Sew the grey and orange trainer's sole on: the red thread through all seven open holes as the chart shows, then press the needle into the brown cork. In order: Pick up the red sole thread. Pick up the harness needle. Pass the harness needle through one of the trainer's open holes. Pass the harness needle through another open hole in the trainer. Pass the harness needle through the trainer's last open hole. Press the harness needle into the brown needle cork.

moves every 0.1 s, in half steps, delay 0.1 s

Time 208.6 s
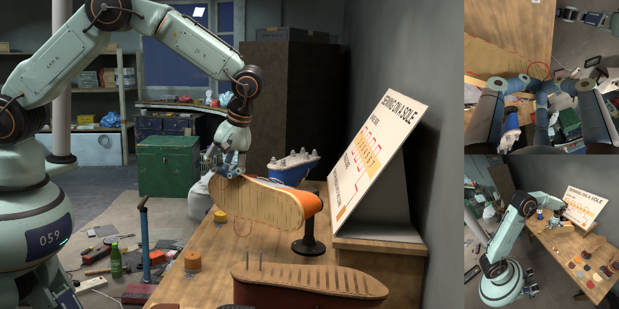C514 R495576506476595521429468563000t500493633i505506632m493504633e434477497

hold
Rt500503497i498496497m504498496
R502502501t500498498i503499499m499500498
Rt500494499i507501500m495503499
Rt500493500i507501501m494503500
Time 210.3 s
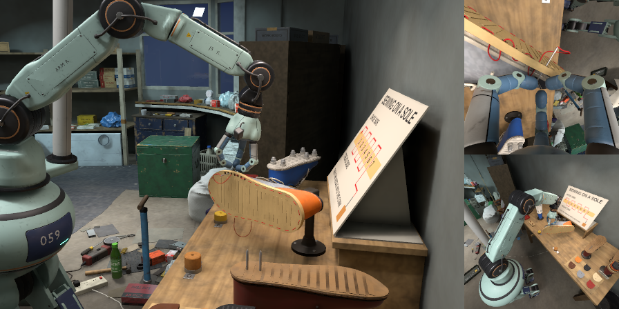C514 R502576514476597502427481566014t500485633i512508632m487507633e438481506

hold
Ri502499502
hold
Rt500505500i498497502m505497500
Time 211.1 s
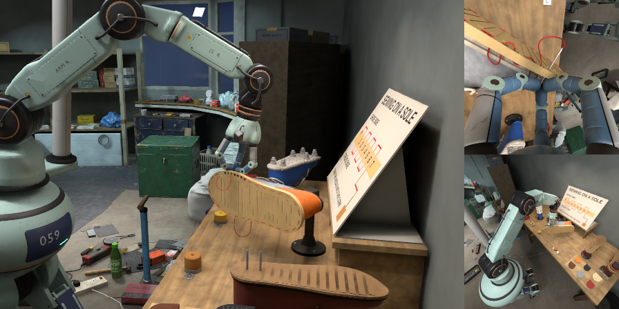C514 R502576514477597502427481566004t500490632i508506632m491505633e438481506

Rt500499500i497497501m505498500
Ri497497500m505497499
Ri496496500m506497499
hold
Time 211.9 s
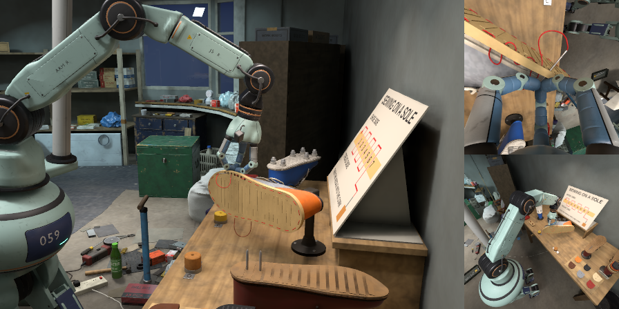C514 R503576514477597502427481566000t500489633i505503635m493502636e438481506

R519500518504510483500t500513491i484491484m519491482
R523498523505510482500t500511493i486492487m517492486
R525498524505508486500
R523500523504506491500
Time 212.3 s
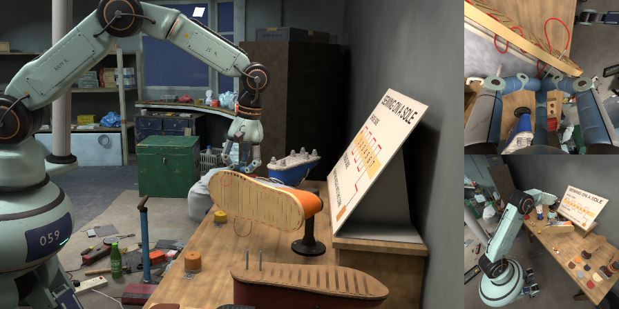C514 R508576518489599507430488570000t500490633i505503634m494502635e436479507

R523500526
R518500527
R504502529
R491502528
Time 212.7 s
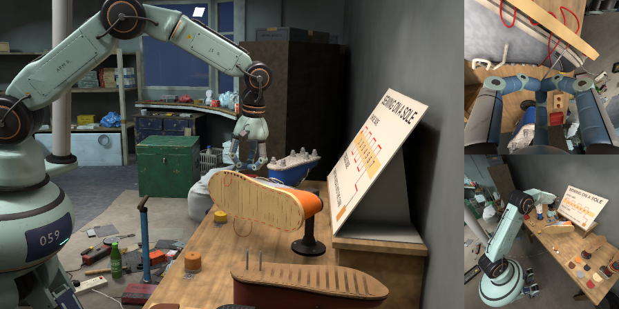C514 R512576523492599508431489571000t500490633i505503634m494502635e438481509

R490500515
hold
R500500500
hold
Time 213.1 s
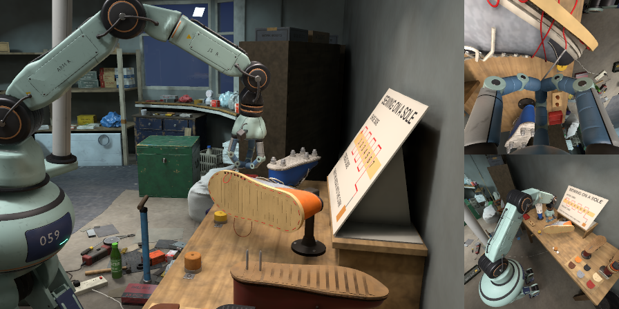C514 R511576527492599508431489571000t500490633i505503634m495502635e437480510

R498500499t500509494i488493489m515492488
R490498490t500507495i490495491m513494490
R483496483t500506496i492496493m511495492
R484496481t500505497i493496494m509496493
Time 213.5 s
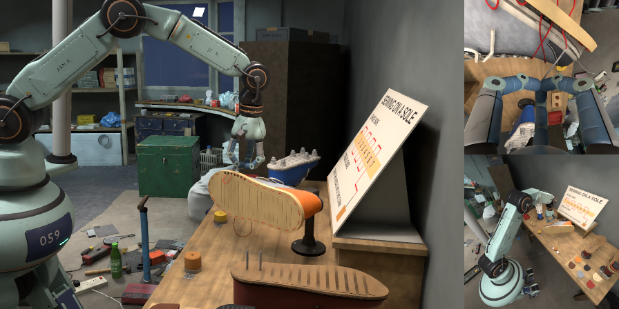C514 R509576526492599508431489571000t500490633i505503634m495502635e436478509

R484500484t500504497i494497495m508496494
R484502484497500501500t500503498
R479502481i495497496m508497495
R476500479
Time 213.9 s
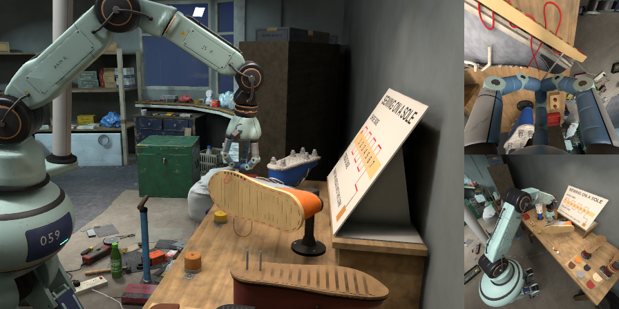C514 R506576522492599507431489571000t500490633i505503634m494502635e434475508

R476498479499500502500
R479500481
R481502482
hold
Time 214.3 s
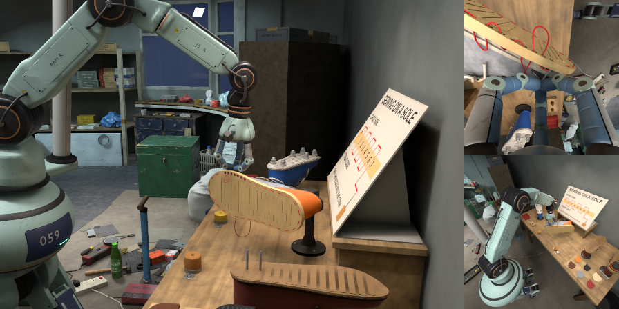C514 R501576519492599507431489572000t500490633i505503634m494502635e431473506

R493500495
R497500498
hold
Rt500503498i496498497
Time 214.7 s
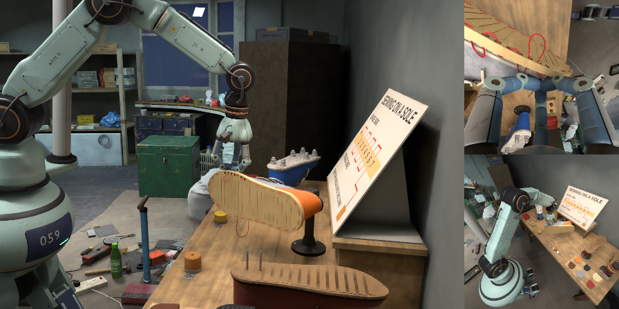C514 R500576518492599507431489572000t500490633i505503634m494502635e430472506

hold
hold
hold
hold
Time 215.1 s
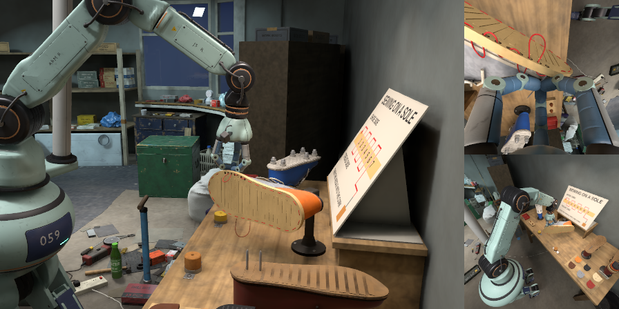C514 R500576518492599507431489572000t500490633i505503634m494502635e430472506

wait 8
R498498496
R497496493
R497494493
R496496495
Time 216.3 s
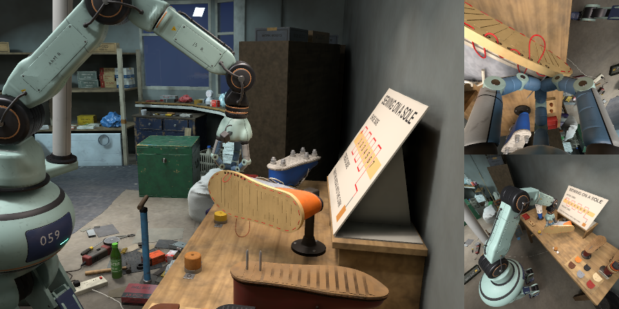C514 R500576517492599507431489572000t500490633i505503634m494502635e430472505

R495496494
R495496494
hold
hold
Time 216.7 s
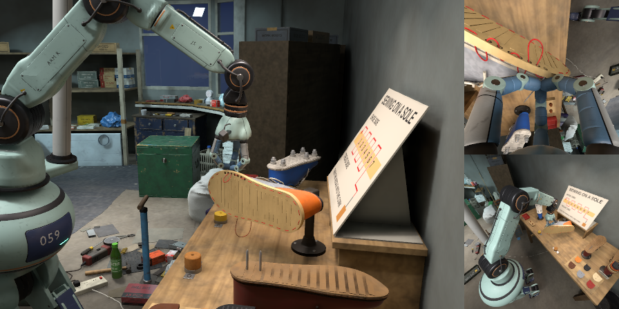C514 R500575516492599507431489572000t500490633i506503634m494502635e429471505

hold
hold
hold
hold
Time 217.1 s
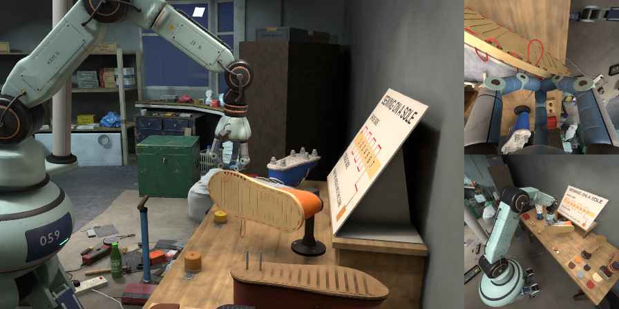C514 R500575516492599507431489572000t500490633i506503634m494502635e429471505

hold
hold
hold
hold
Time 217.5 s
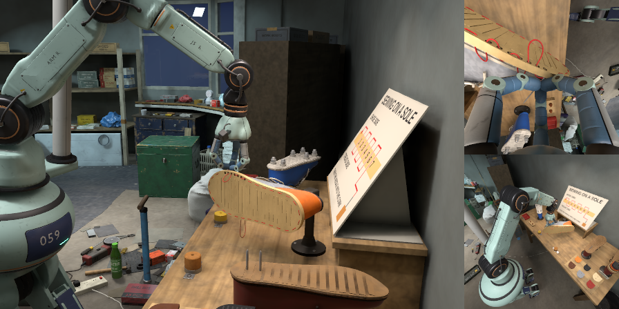C514 R500575516492599507431489572000t500490633i506503634m494502635e429471505

hold
hold
hold
hold
hold
